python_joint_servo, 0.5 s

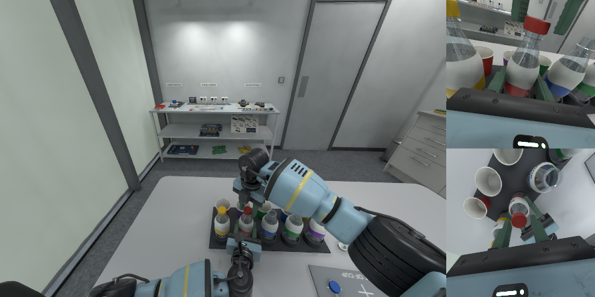R joints 95 0 -73 65 -111 98 87, 544 27 187, 0 -1 -100, -44 -90 1, 40. L joints 50 13 -72 92 -47 -70 -93, 549 28 92, 98 3 -18, 3 -100 -1, 52. Torso joints 454. Base. Camera 172 23 646, 84 22 -49, 25 -97 0
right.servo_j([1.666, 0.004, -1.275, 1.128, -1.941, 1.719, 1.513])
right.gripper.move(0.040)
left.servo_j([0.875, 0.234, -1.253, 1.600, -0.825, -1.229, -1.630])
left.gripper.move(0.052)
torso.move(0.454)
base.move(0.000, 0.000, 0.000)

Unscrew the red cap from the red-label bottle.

right.servo_j([1.593, -0.027, -1.147, 1.117, -2.070, 1.791, 2.590])
left.servo_j([0.875, 0.233, -1.255, 1.590, -0.831, -1.226, -1.625])
left.gripper.move(0.047)
